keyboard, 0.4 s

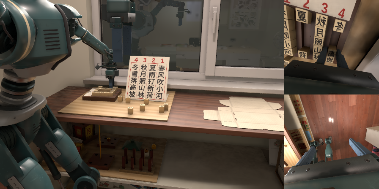R -46 86 643, 0 100 0, -12 0 -99, 110. L -187 430 1593, 0 100 0, 13 0 99, 30. Base. Camera 478, 0 28 96, 100 0 0

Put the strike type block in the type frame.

L> r24 s3 e1
